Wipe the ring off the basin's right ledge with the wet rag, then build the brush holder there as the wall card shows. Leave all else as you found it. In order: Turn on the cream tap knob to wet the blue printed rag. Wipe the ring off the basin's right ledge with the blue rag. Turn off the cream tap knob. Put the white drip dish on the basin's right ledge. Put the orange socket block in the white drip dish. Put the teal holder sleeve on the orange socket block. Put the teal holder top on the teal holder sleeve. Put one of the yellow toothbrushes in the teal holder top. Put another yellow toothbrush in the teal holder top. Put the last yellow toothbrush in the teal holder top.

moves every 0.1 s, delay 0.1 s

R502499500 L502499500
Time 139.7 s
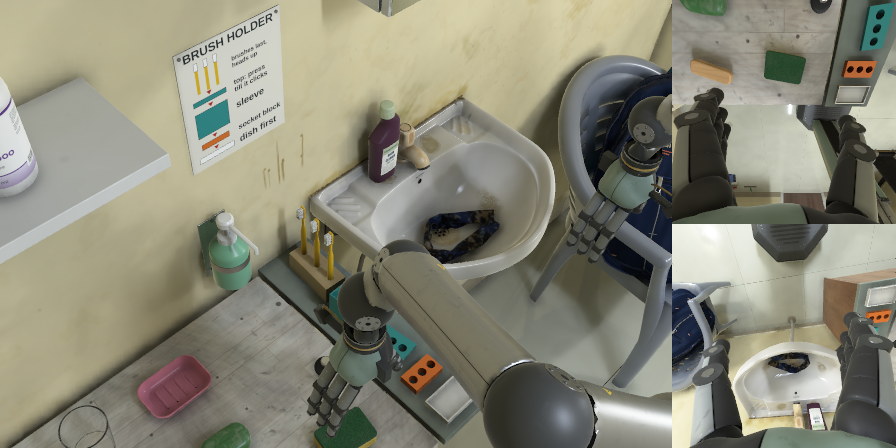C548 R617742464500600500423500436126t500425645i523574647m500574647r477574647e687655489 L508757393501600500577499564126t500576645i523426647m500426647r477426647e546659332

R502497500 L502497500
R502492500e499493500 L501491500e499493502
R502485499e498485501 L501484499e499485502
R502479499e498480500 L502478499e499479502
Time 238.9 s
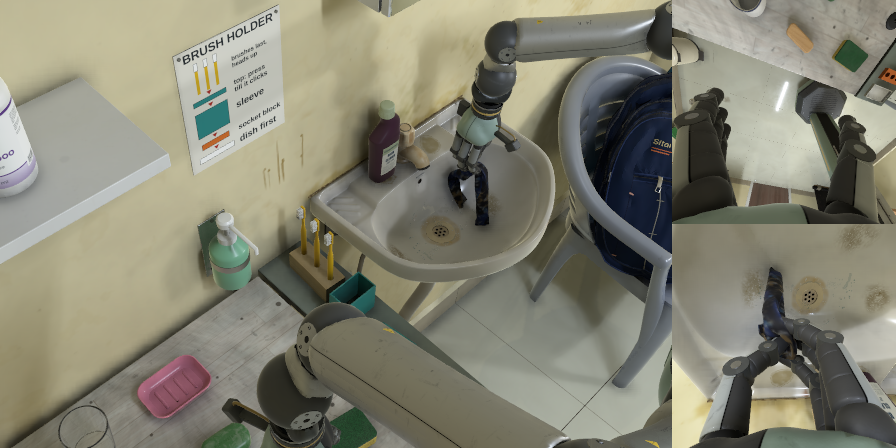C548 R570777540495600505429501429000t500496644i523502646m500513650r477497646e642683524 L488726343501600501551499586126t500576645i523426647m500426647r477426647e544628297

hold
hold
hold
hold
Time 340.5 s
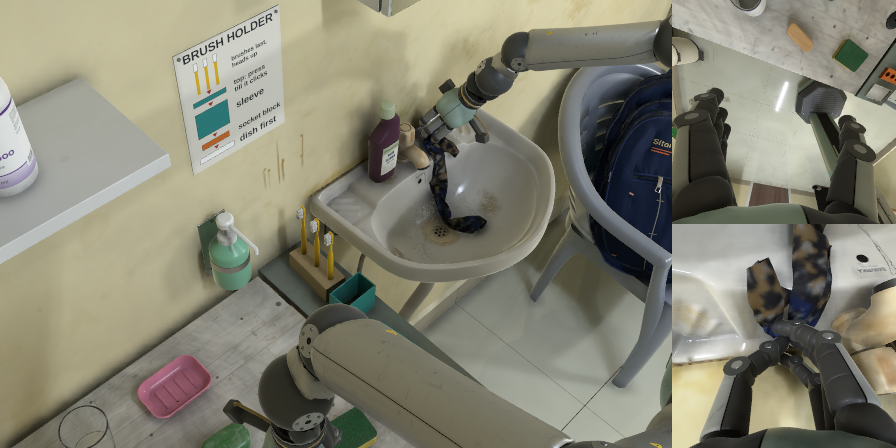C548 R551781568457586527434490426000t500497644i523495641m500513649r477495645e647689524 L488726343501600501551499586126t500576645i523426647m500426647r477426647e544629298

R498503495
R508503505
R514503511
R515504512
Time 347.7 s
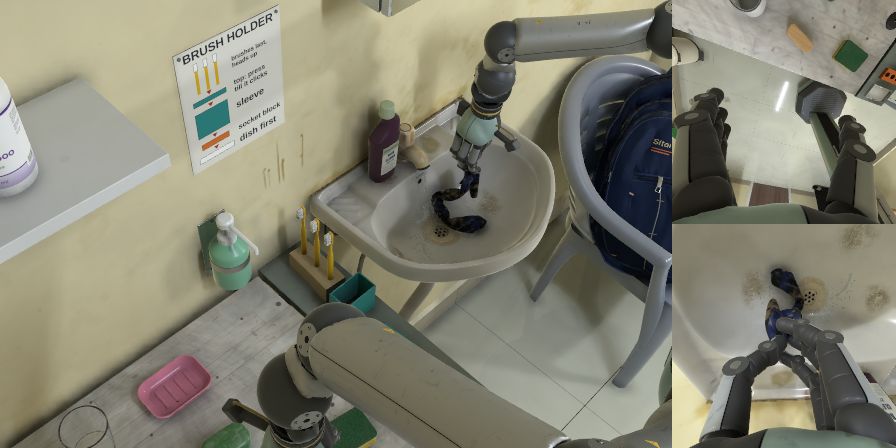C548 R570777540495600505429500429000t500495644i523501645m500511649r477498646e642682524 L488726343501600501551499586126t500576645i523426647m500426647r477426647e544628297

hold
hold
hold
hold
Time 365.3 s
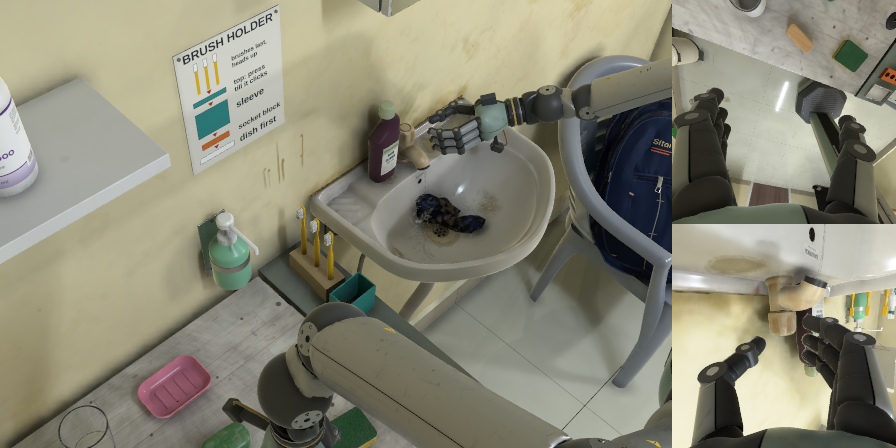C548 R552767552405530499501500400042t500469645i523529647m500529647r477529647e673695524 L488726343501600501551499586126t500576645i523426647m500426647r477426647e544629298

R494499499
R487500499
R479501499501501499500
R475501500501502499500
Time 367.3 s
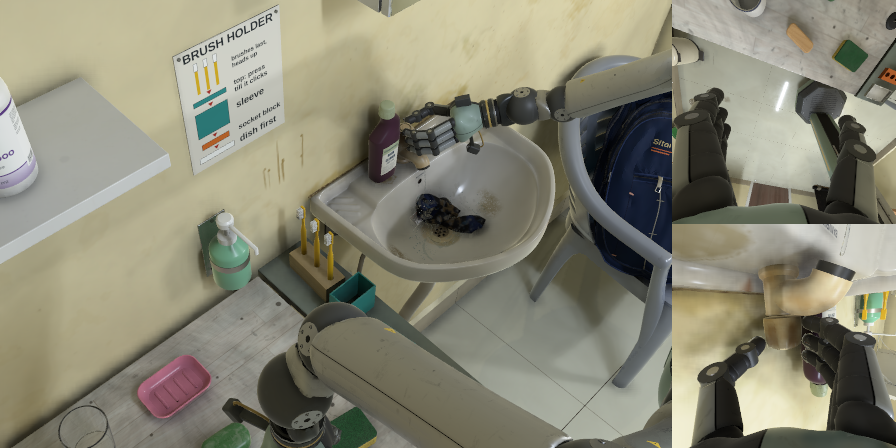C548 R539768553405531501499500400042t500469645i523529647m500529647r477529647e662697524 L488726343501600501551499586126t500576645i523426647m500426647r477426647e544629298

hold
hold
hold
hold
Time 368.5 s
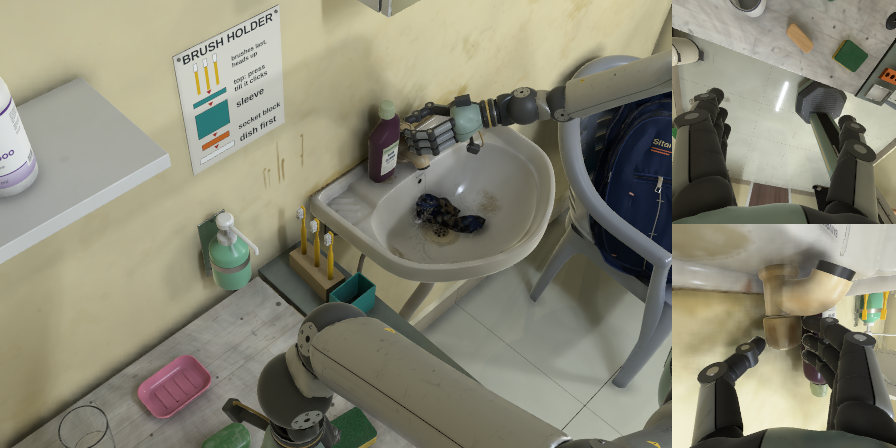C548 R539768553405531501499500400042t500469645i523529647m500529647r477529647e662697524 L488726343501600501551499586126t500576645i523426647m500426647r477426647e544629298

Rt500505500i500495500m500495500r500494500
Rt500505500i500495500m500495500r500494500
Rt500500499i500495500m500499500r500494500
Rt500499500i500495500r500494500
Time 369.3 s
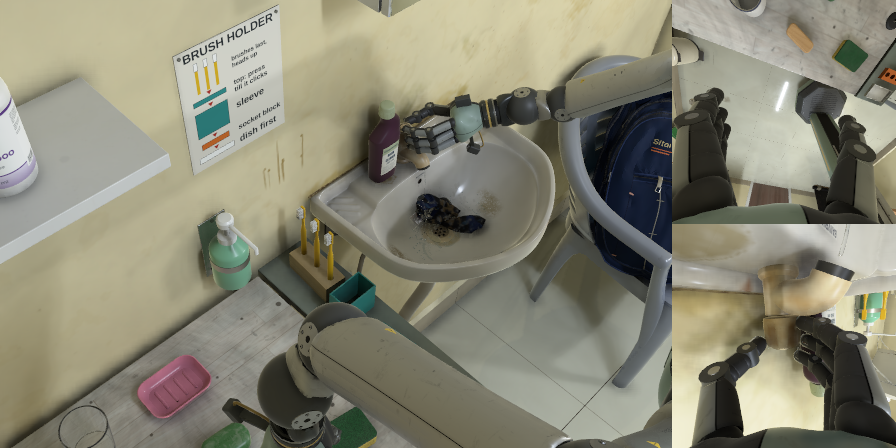C548 R539768553405531501499500400039t500470645i523522647m500527647r477518647e662697524 L488726343501600501551499586126t500576645i523426647m500426647r477426647e544629298

Rr500494500
Rr500494500
Rr500494500
Rr500494500
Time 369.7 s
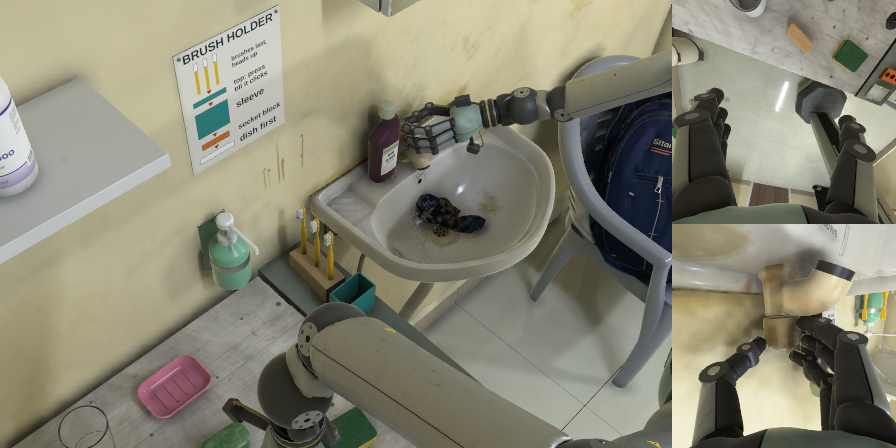C548 R539768553405531501499500400039t500470645i523523647m500527647r477511647e662697524 L488726343501600501551499586126t500576645i523426647m500426647r477426647e544629298

Rt500502499i500498499r500499499
Rt500512497i500493498m500493498r500495497
Rt500522493i500488496m500488497r500491495
Rt500527490i500485495m500485496r500489494
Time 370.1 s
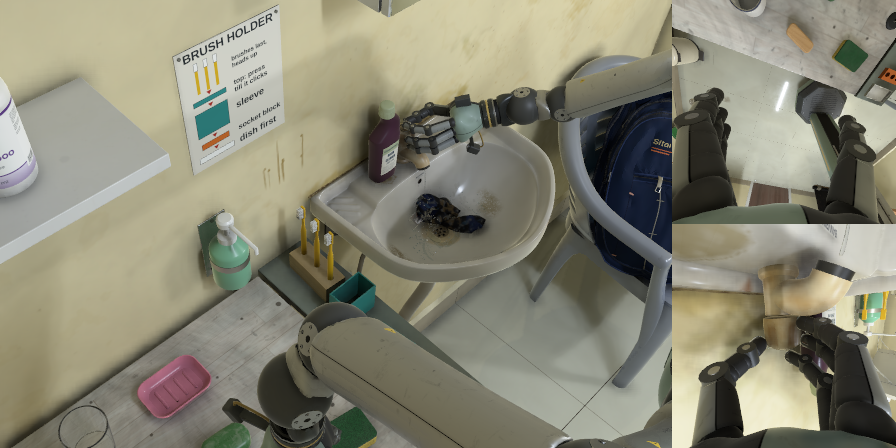C548 R539768553405531501499500400037t500471645i523522647m500527647r477506646e662697524 L488726343501600501551499586126t500576645i523426647m500426647r477426647e544629298

Rt500525490i500485495m500485496r500492496
Ri500483495m500483496r500495498
hold
Rm500483495
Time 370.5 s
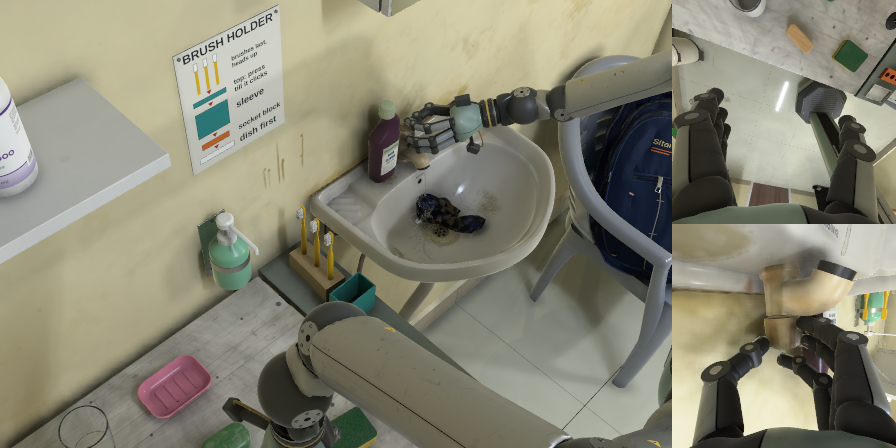C548 R539768553405531501499500400034t500475644i523522647m500526647r477496641e662697524 L488726343501600501551499586126t500576645i523426647m500426647r477426647e544629298

Rt500522492i500482494m500482495
hold
Rt500519494i500483495m500483495r500501501
R499499498501497500500
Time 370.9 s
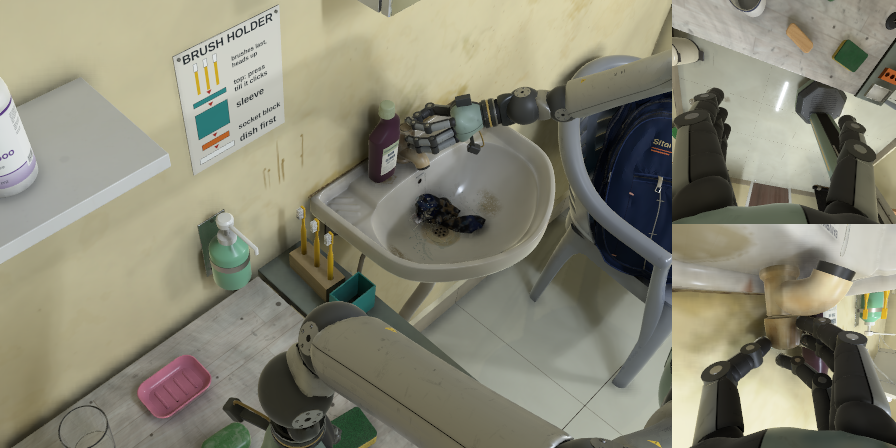C548 R540768553405531501498500400032t500476643i523522647m500526647r477495641e662697524 L488726343501600501551499586126t500576645i523426647m500426647r477426647e544629298

R497499498501494500500
R496499498501492500500t500514496i500486495m500487496r500503501
R494499498500491500500t500510497i500489496m500490497r500504502
R492499498500491500500t500506499i500492497m500493498r500506503
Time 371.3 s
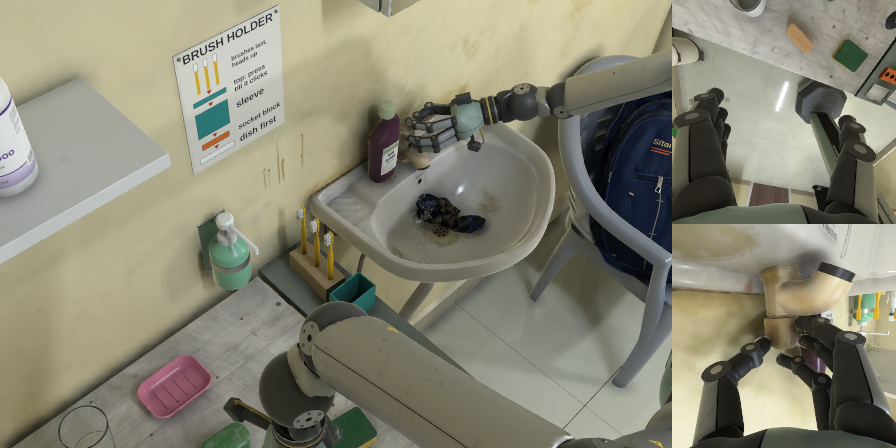C548 R540768553405531495505500400031t500476644i523521647m500525646r477496642e661698524 L488726343501600501551499586126t500576645i523426647m500426647r477426647e544629298

R491499497501491500500t500501500i500495498m500496499r500507503
R491499496501491500500
R491499496501490501500t500501501
R492498497501490501500t500505500
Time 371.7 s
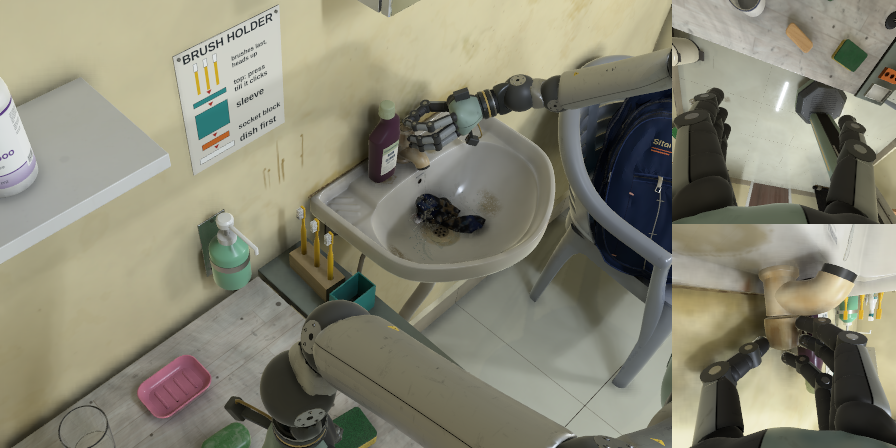C548 R539768553407532484517499401034t500473644i523521646m500525646r477503645e657700524 L489726344500600501551499586126t500576645i523426647m500426647r477426647e544629298

R493498497500491500500t500507499
R494498497500492500500t500509498i500494499r500499500
R494498497501491501500i500493499
R494498496501491501500
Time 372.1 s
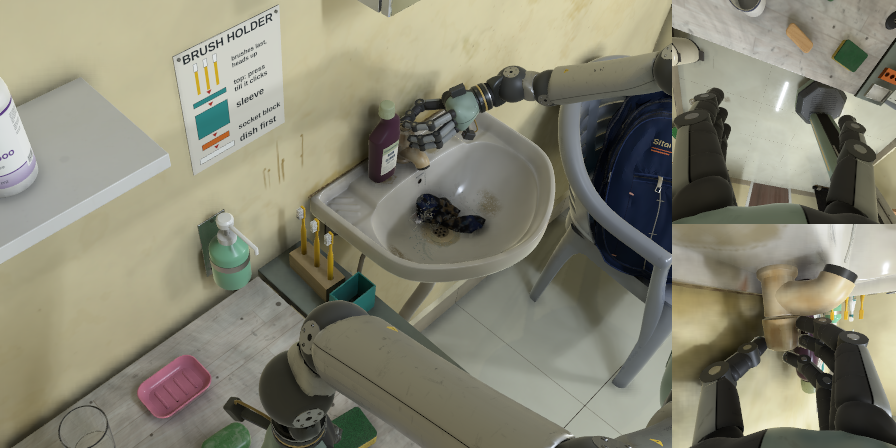C548 R539768554410532472530499404035t500472645i523522646m500525646r477504645e651703523 L488726344501600501551499586126t500576645i523426647m500426647r477426647e544629298

R494498496501491501500t500510498i500490498m500493499r500498499
R494498496500492501500t500512497i500491498
Rt500513496r500498499
hold
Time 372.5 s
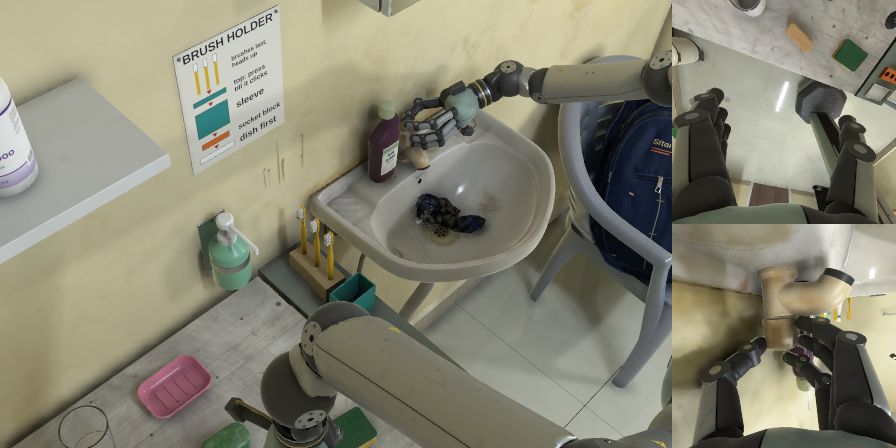C548 R539768554412531464537500407034t500472645i523521647m500523646r477502645e647707521 L489726343500600501551499586126t500576645i523426647m500426647r477426647e544629298

hold
R492498495
hold
hold
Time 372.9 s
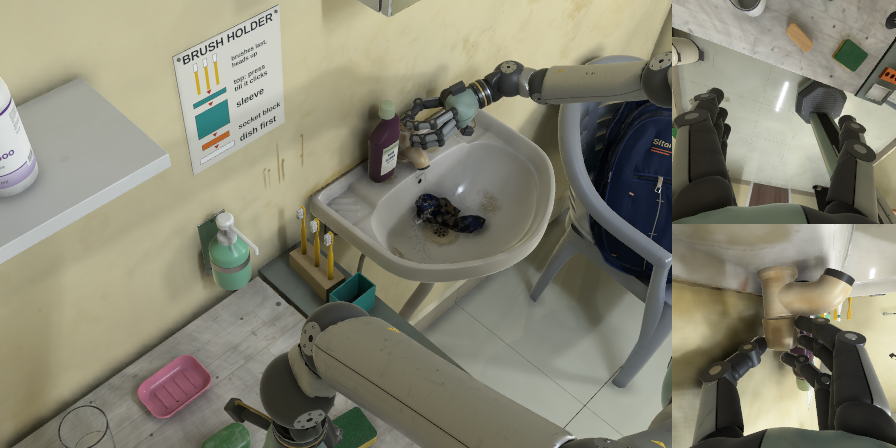C548 R539768554412531465537500407033t500472645i523521647m500523646r477502644e647707521 L489726343501600501551499586126t500576645i523426647m500426647r477426647e544629298

hold
hold
hold
hold
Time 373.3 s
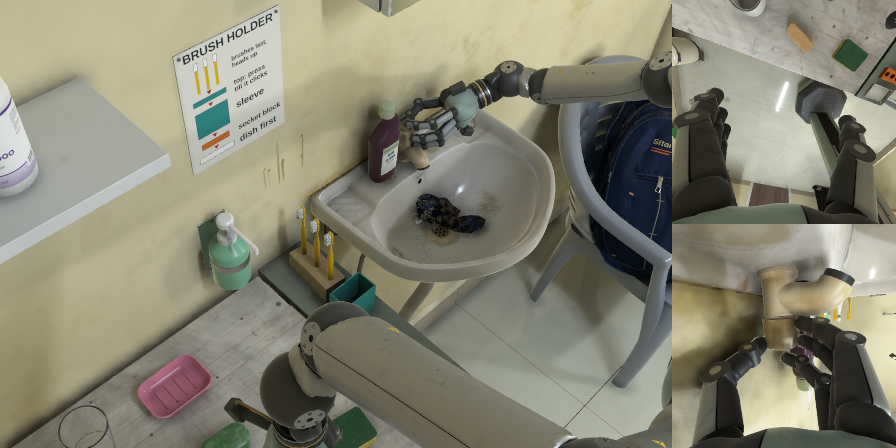C548 R539768554412531465537500407033t500472645i523521647m500523646r477502644e647707521 L489726343500600501551499586126t500576645i523426647m500426647r477426647e544629298

hold
hold
hold
hold
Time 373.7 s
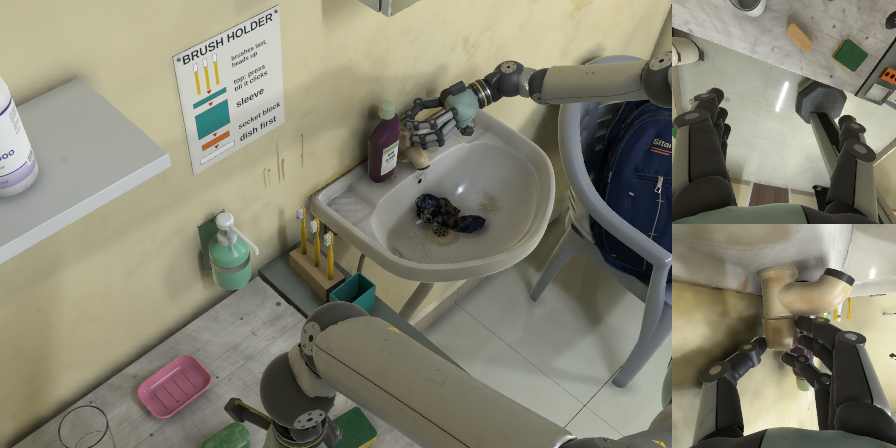C548 R539768554412531465537500407033t500472645i523521647m500523646r477502644e647707521 L489726343500600501551499586126t500576645i523426647m500426647r477426647e544629298

hold
hold
hold
hold
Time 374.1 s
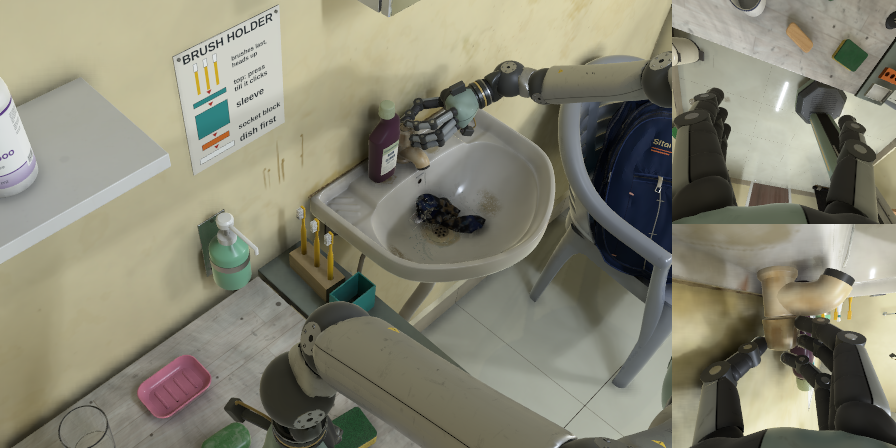C548 R539768554412531465537500407033t500472645i523521647m500523646r477502644e647707521 L489726343500600501551499586126t500576645i523426647m500426647r477426647e544629298

hold
hold
hold
hold
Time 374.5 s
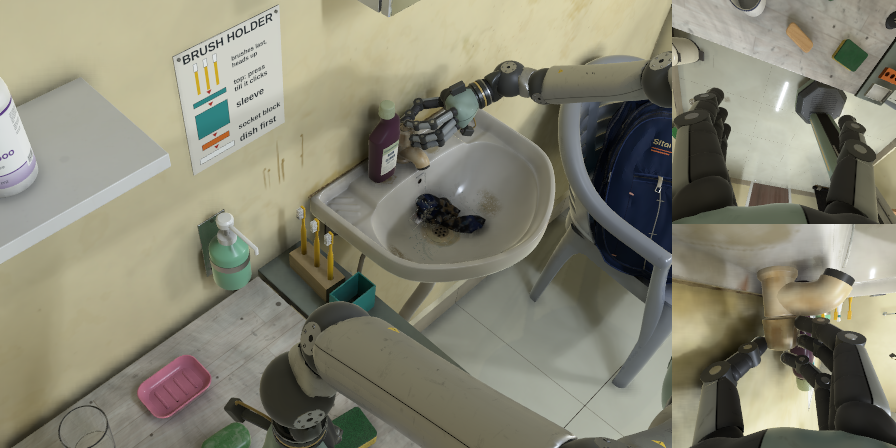C548 R539768554412531465537500407033t500472645i523521647m500523646r477502644e647707521 L489726343500600501551499586126t500576645i523426647m500426647r477426647e544629298

hold
hold
hold
hold
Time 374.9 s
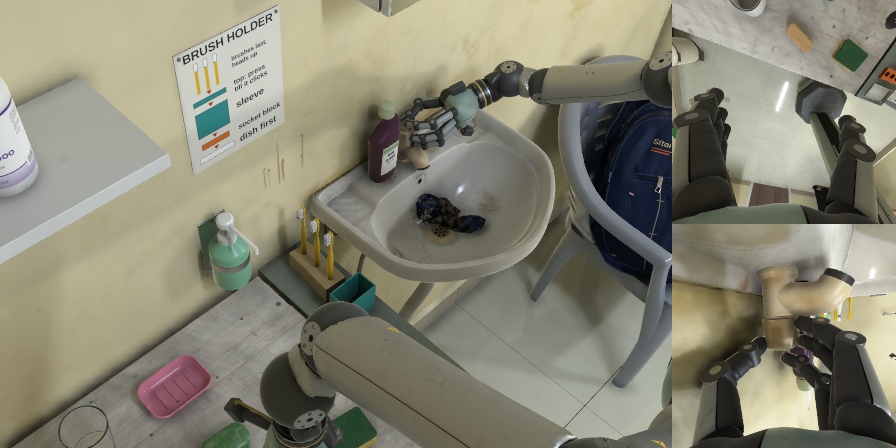C548 R539768554412531465537500407033t500472645i523521647m500523646r477502644e647707521 L489726343500600501551499586126t500576645i523426647m500426647r477426647e544629298

hold
hold
hold
hold
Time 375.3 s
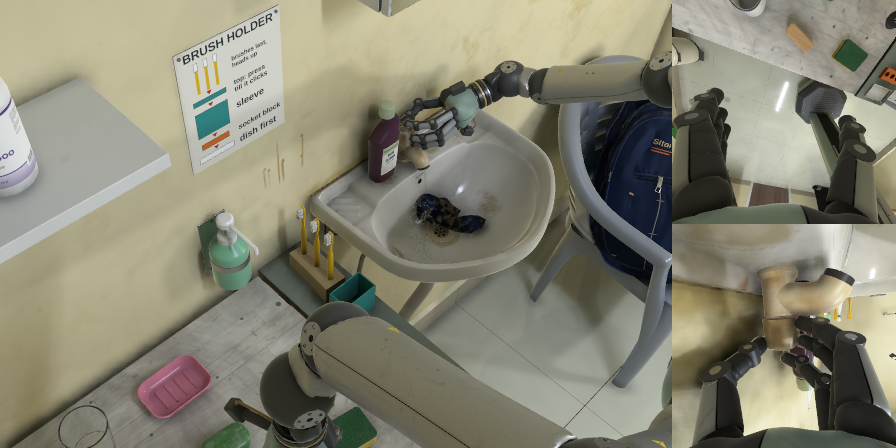C548 R539768554412531465537500407033t500472645i523521647m500523646r477502644e647707521 L489726343500600501551499586126t500576645i523426647m500426647r477426647e544629298

R494498496500499500500t500510497i500494499m500496499
R497498496500502500500t500504499i500498500m500498500
R499498496500504500500t500499500i500499500m500499500
R500498496500505500500i500499500m500500501r500501500
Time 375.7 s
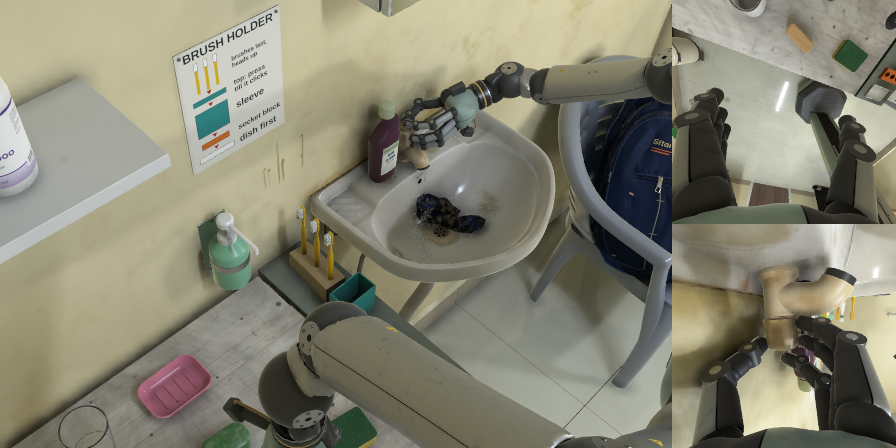C548 R539768554411531467534500406034t500472645i523522647m500524646r477502644e649705522 L488726343501600501551499586126t500576645i523426647m500426647r477426647e544629298

Rt500499500i500500499m500501500r500502500
R500498498t500499500i500501500
Rt500497500i500502500m500502499r500504500
Rt500494500i500507500m500506500r500509501
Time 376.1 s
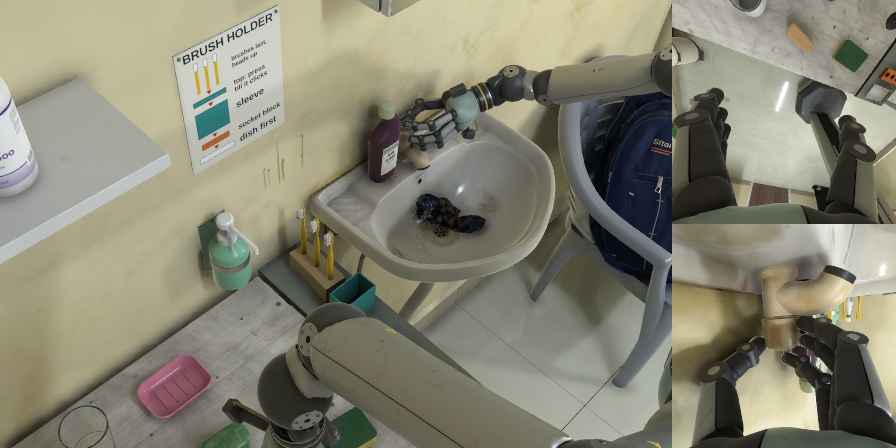C548 R539768553409531471530500405038t500470645i523523647m500525647r477503644e652703523 L488726343501600501551499586126t500576645i523426647m500426647r477426647e544629297

R501499498t500493500r500514502
R501499498500501500500t500496500i500505500m500503500r500516502
R502498498500507500500t500499500i500502500r500516502
R502498497500512500500t500502500m500499500r500514501
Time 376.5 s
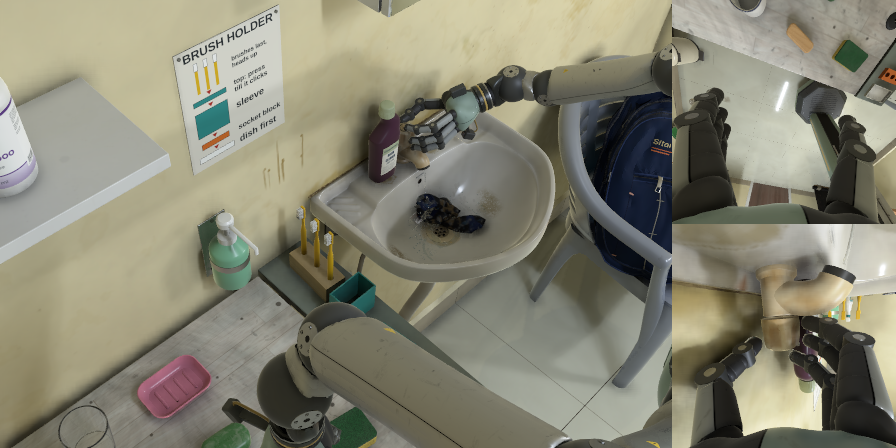C548 R539768553409531472530500405048t500465645i523529647m500530647r477515646e652702523 L488726343501600501551499586126t500576645i523426647m500426647r477426647e544629297

R502499497500514501500t500503500e515489502
R501499497500515500500t500504500
R501499496500515500500t500504500
R501500496500514500500
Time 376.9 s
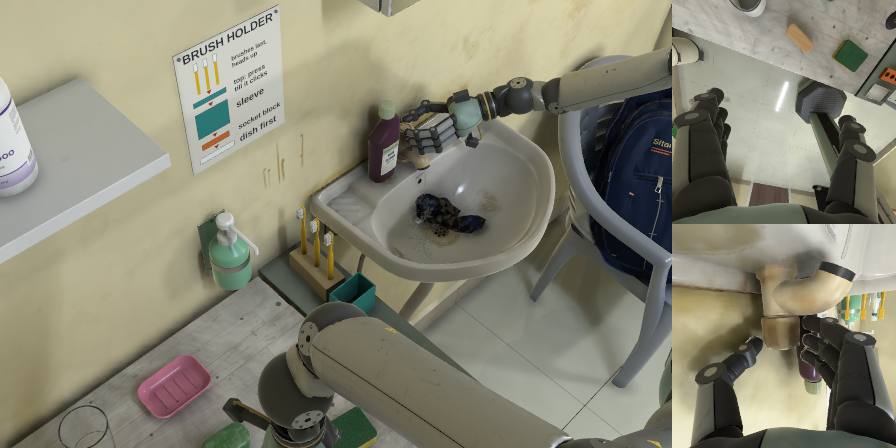C548 R539768553405531490510500401045t500466645i523529647m500529647r477528647e659698524 L488726343501600501551499586126t500576645i523426647m500426647r477426647e544628297

R501499498500508500500
hold
hold
hold
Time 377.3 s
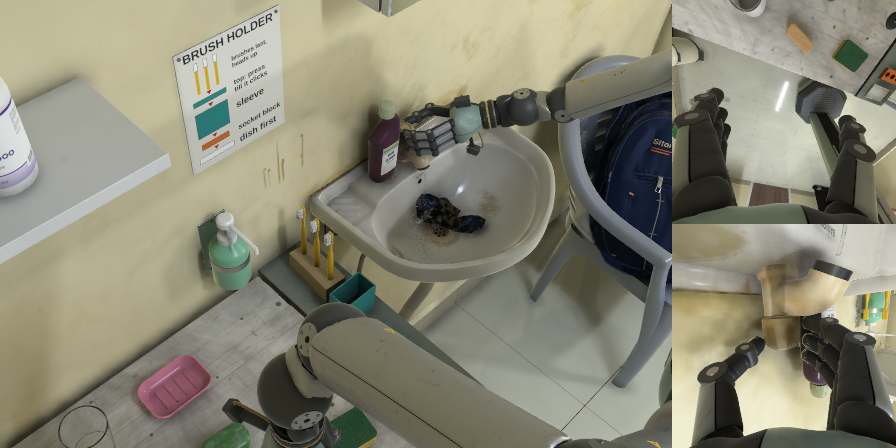C548 R539768552405531502497500400043t500469645i523529647m500529647r477529647e662697524 L488726343501600501551499586126t500576645i523426647m500426647r477426647e544628298

hold
hold
hold
hold
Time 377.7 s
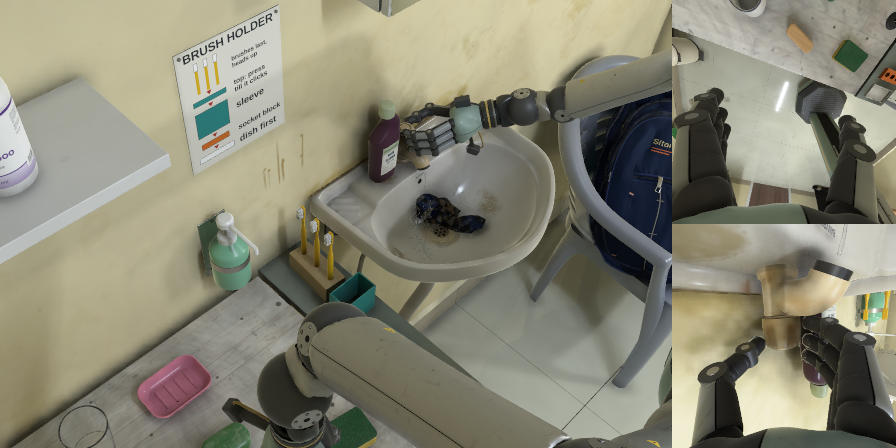C548 R539768552405531502498500400043t500469645i523529647m500529647r477529647e662697524 L488726343501600501551499586126t500576645i523426647m500426647r477426647e544628298

hold
hold
hold
hold
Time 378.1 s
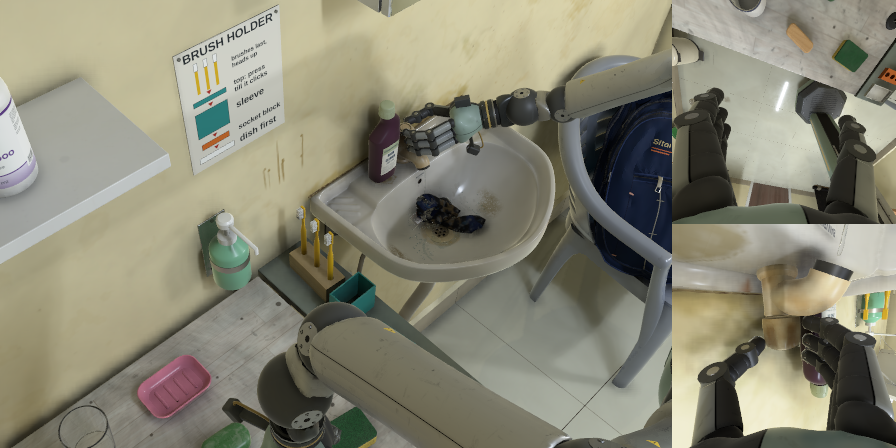C548 R539768552405531502498500400043t500469645i523529647m500529647r477529647e662697524 L488726343501600501551499586126t500576645i523426647m500426647r477426647e544628298

hold
Rt500503500i500498500m500498500r500498500
Rt500506500i500495500m500495500r500495500
Rt500501500m500495500
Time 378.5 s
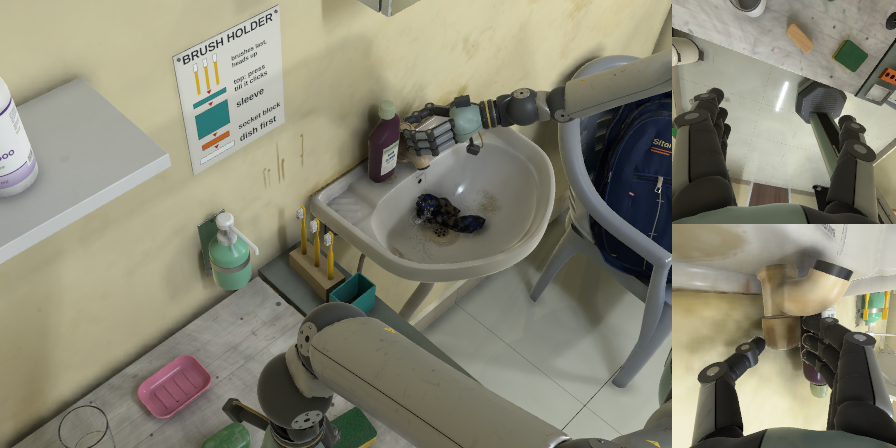C548 R539768552405531502498500400042t500469645i523529647m500529647r477529647e662697524 L488726343501600501551499586126t500576645i523426647m500426647r477426647e544628298

Ri500495500m500495500r500495500
Ri500495500m500499500r500495500
Ri500495500r500495500
Ri500495500r500495500
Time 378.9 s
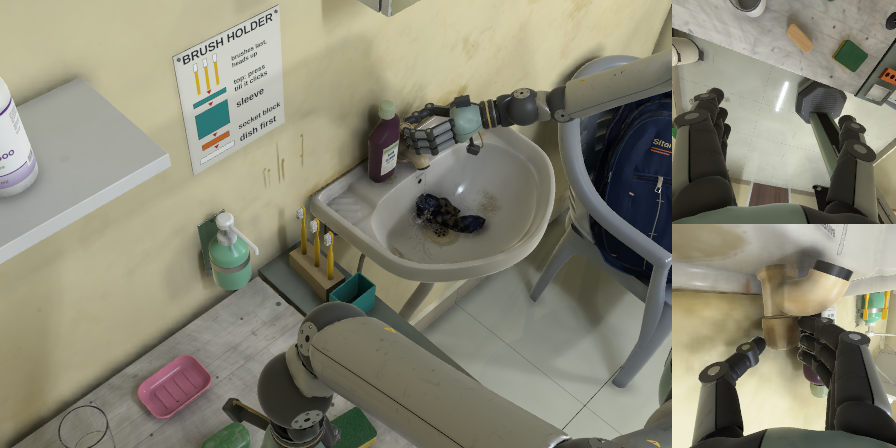C548 R539768552405531502498500400038t500469645i523523647m500526647r477523647e662697524 L488726343501600501551499586126t500576645i523426647m500426647r477426647e544628298

Ri500498500r500495500
Ri500500499r500495500
Rr500495500
Rr500495500
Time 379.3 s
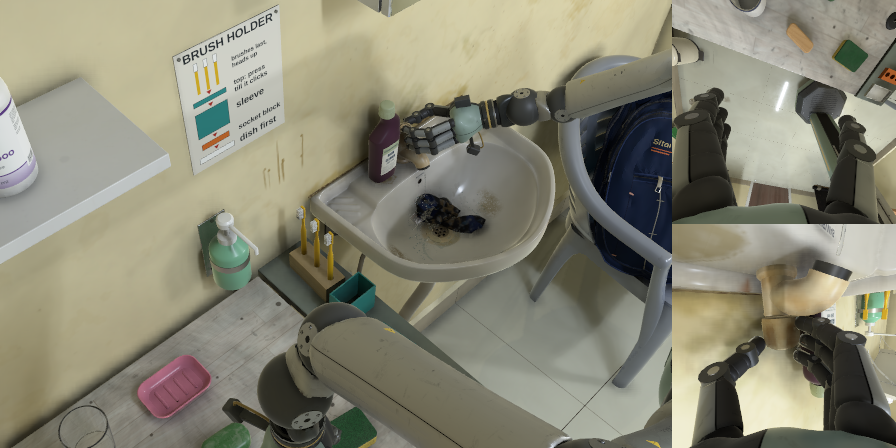C548 R539768552405531502498500400039t500469645i523521647m500526647r477517647e662697524 L488726343501600501551499586126t500576645i523426647m500426647r477426647e544628298

Rr500494500
Ri500501501r500494500
Rr500494500
Rr500494500
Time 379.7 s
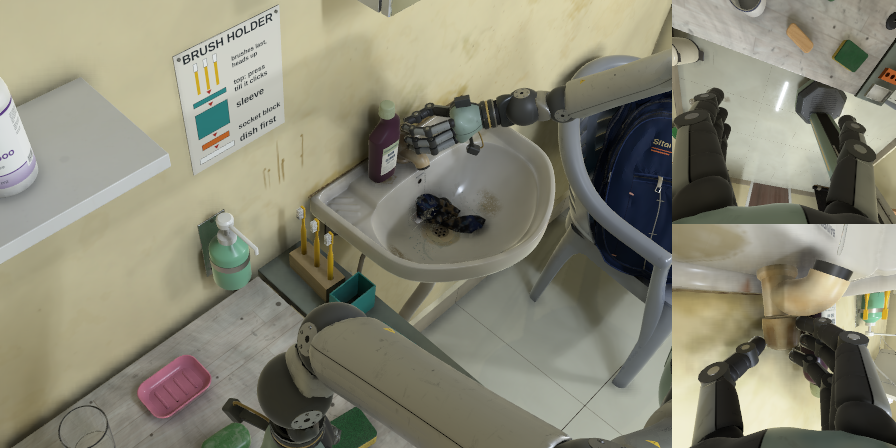C548 R539768552405531502498500400039t500469645i523522646m500526647r477511647e662697524 L488726343501600501551499586126t500576645i523426647m500426647r477426647e544628298

Ri500499500m500499500r500499500
Rt500512497i500494498m500493498r500496497
Rt500522493i500489496m500488497r500492495
Rt500528489i500486495m500485495r500488494
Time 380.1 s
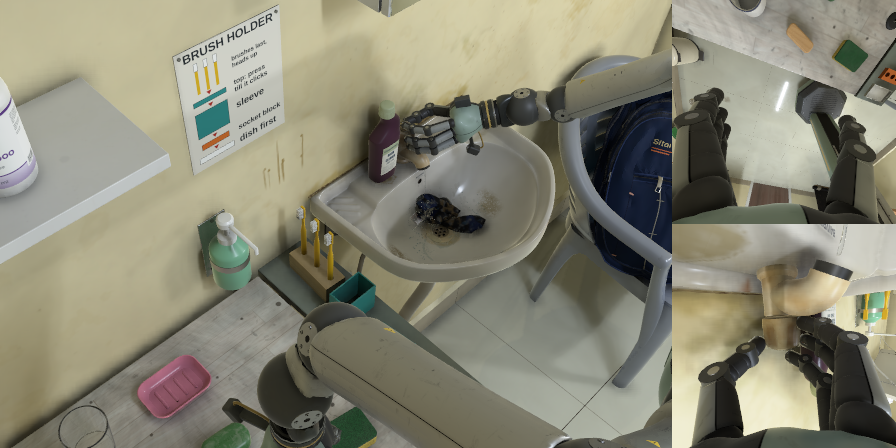C548 R539768552405531502498500400038t500470645i523522647m500526647r477507646e662697524 L488726343501600501551499586126t500576645i523426647m500426647r477426647e544628298

Rt500526490m500485495r500491496
Ri500486496m500483495r500494498
Ri500485496
Rm500482495
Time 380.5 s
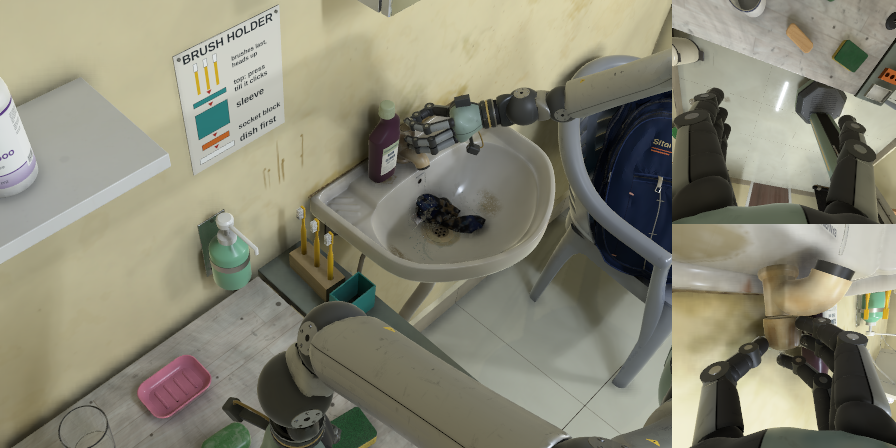C548 R539768553405531502498499400034t500473644i523521646m500525647r477496641e662697524 L488726343501600501551499586126t500576645i523426647m500426647r477426647e544628298

Ri500485495
hold
R499499498501496500500
R497499499501493500500
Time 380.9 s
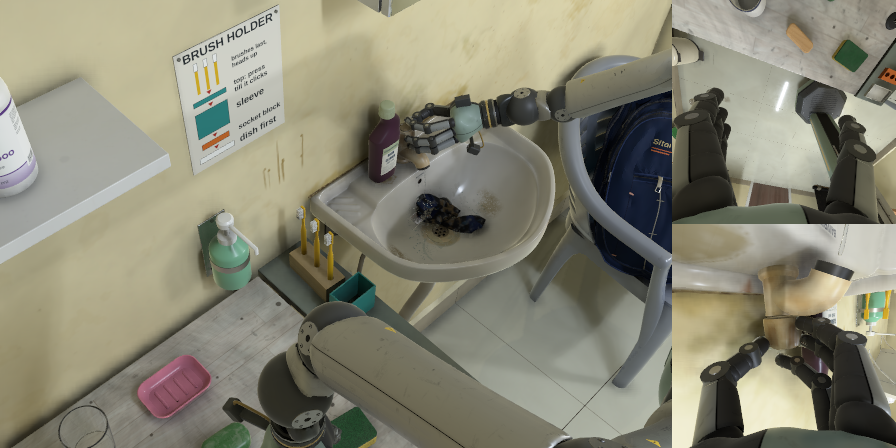C548 R539768553405531502497499400034t500474644i523521647m500526647r477495641e662697524 L488726343501600501551499586126t500576645i523426647m500426647r477426647e544628298

R496498499501491500500
R495498498501491501500t500523492i500483494m500480494
R493498497501491501500t500521493i500484495m500481494
R492498497501491500500t500516496i500486496m500483495r500502502
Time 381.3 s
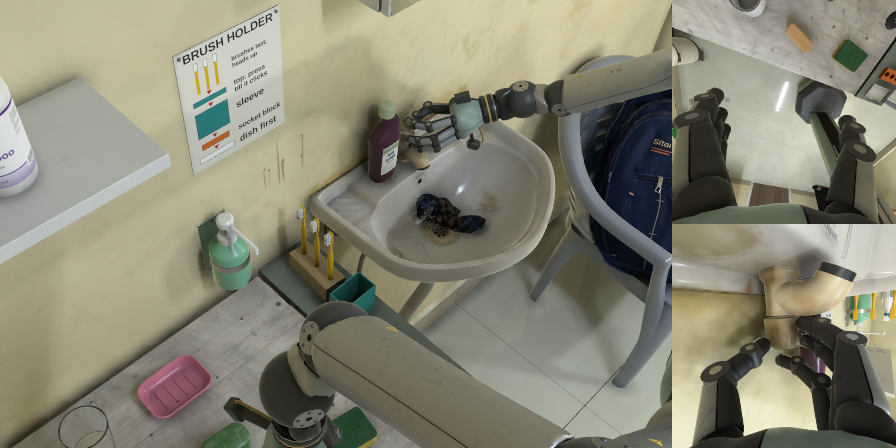C548 R540768553405531492508499400032t500476643i523522647m500526647r477495641e660698524 L488726344501600501551499586126t500576645i523426647m500426647r477426647e544628298

R491498496501491500500t500513497i500487496m500485496r500504502
R491498496501490501500
R491498495501490501500
R492498495501490500500
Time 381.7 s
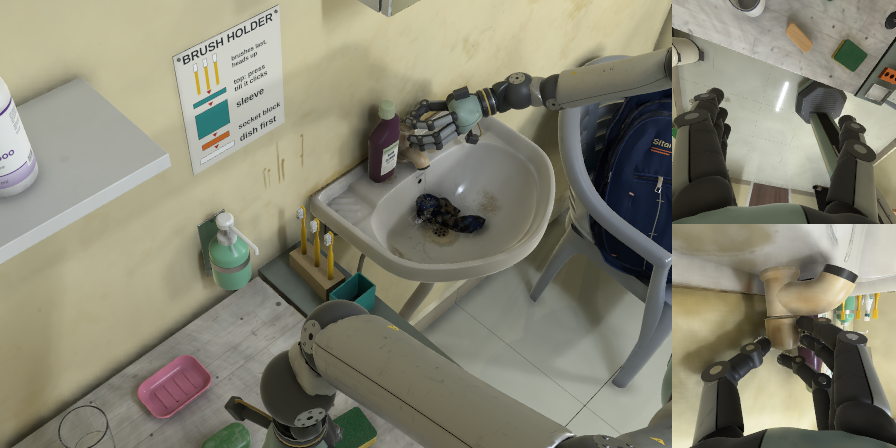C548 R539768554407531481520499402032t500476643i523522647m500526647r477497643e655700524 L489726344500600501551499586126t500576645i523426647m500426647r477426647e544628298

R492498495501490501500t500515496i500484495m500484495r500499500
R492498494501490501500
R492498494501490501500t500516495i500483494m500483494r500498499
R492498494501491500500
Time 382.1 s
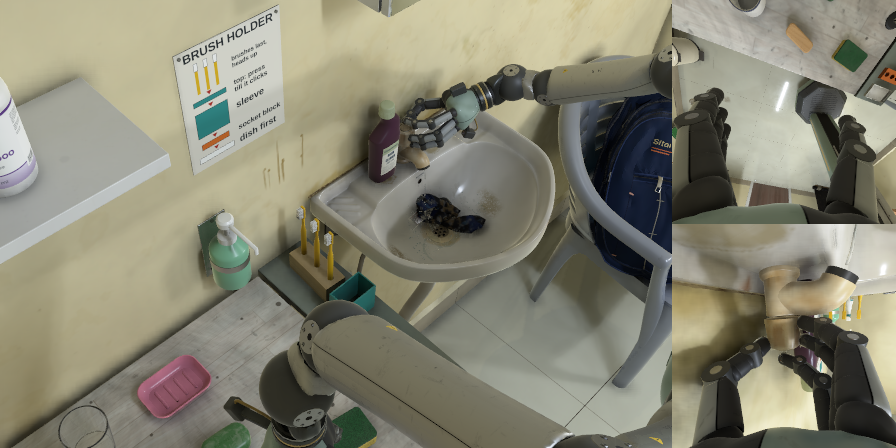C548 R539768554410531470532499405032t500476643i523523647m500526647r477498643e650704522 L488726344501600500551499586126t500576645i523426647m500426647r477426647e544628298

R492498493500494500500t500519493i500485496m500485496r500498499
R491498493500496501500
Rt500521492i500488496
hold
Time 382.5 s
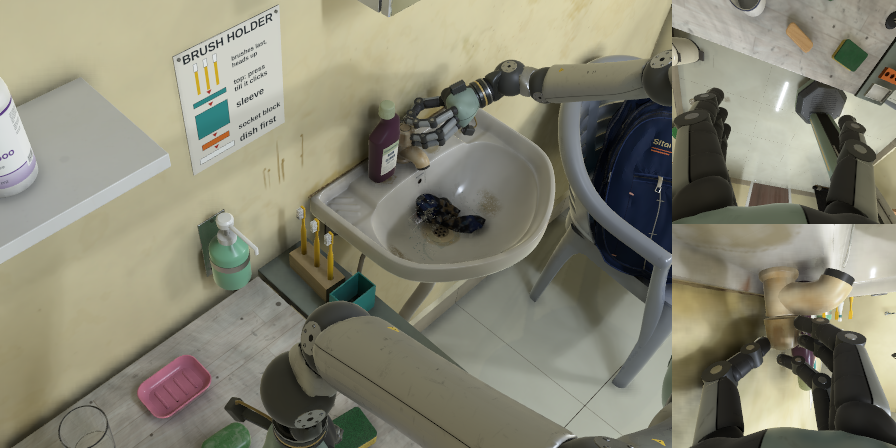C548 R540768554412531465536499407030t500476644i523520646m500524647r477496642e647706521 L489726343500600501551499586126t500576645i523426647m500426647r477426647e544628298

Rt500522491i500486495m500485495r500499499
hold
hold
hold
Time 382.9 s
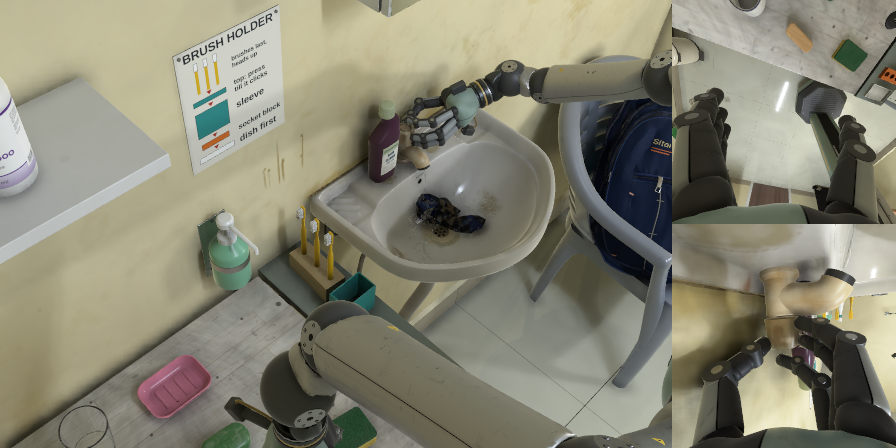C548 R540768555411531466536500407030t500476644i523520646m500524647r477495641e647706521 L489726343500600501551499586126t500576645i523426647m500426647r477426647e544628298

hold
hold
hold
hold
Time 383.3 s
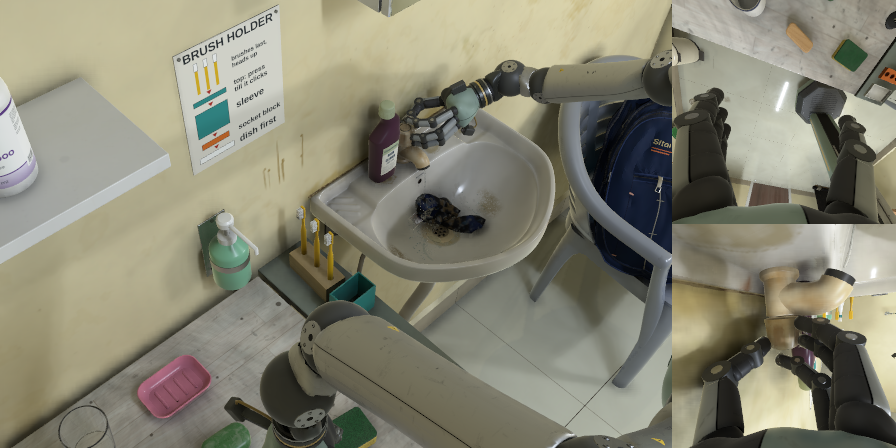C548 R540768555411531466536500407030t500476644i523520646m500524647r477495641e647706521 L489726343500600501551499586126t500576645i523426647m500426647r477426647e544628298

hold
hold
hold
hold
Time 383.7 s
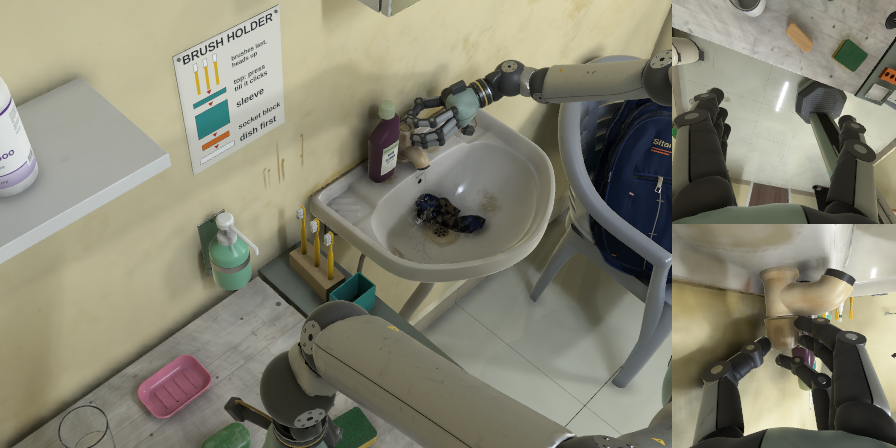C548 R540768555411531466536500407030t500476644i523520646m500524647r477495641e647706521 L489726343500600501551499586126t500576645i523426647m500426647r477426647e544628298

hold
hold
hold
hold
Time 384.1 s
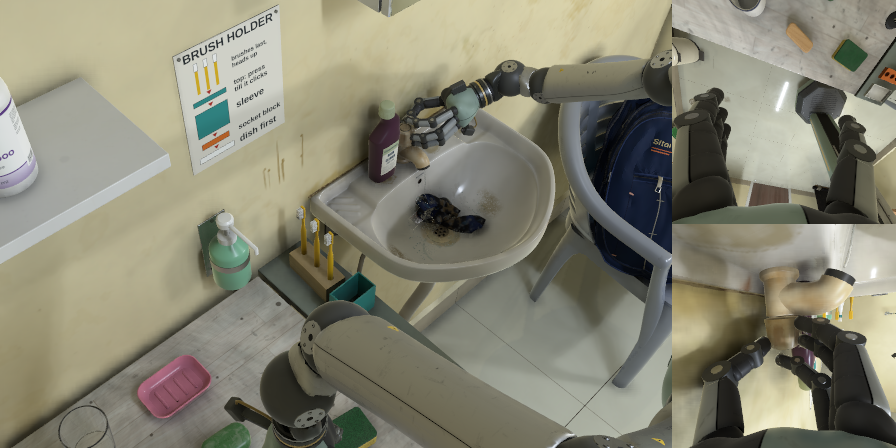C548 R540768555411531466536500407030t500476644i523520646m500524647r477495641e647706521 L489726343500600501551499586126t500576645i523426647m500426647r477426647e544628298

hold
hold
hold
hold
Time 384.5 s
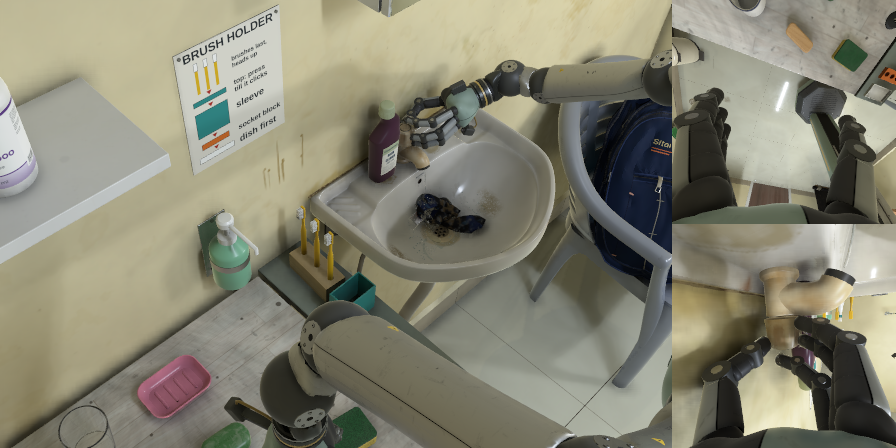C548 R540768555411531466536500407030t500476644i523520646m500524647r477495641e647706521 L489726343500600501551499586126t500576645i523426647m500426647r477426647e544628298

hold
hold
hold
hold
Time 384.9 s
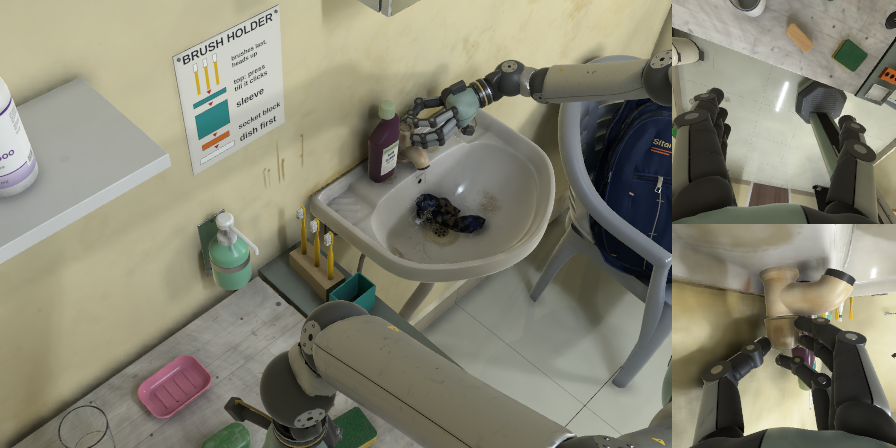C548 R540768555411531466536500407030t500476644i523520646m500524647r477495641e647706521 L489726343500600501551499586126t500576645i523426647m500426647r477426647e544628298

hold
hold
hold
hold
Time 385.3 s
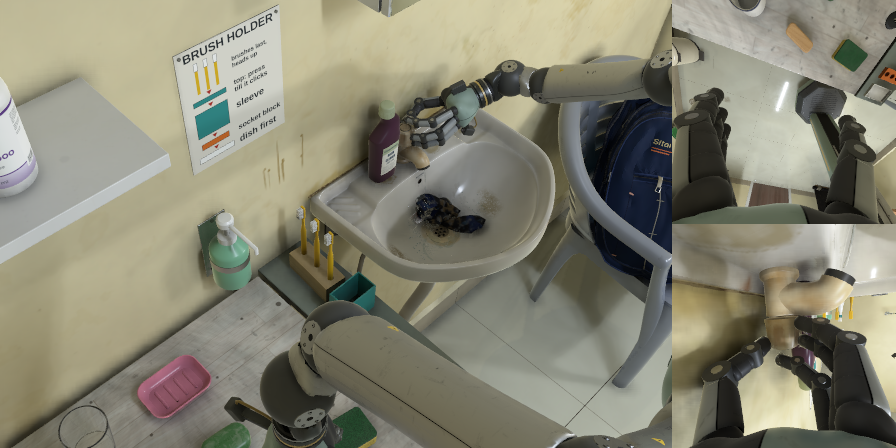C548 R540768555411531466536500407030t500476644i523520646m500524647r477495641e647706521 L489726343500600501551499586126t500576645i523426647m500426647r477426647e544628298

R489498491
R488498491
R487498490500497500500
R485498490
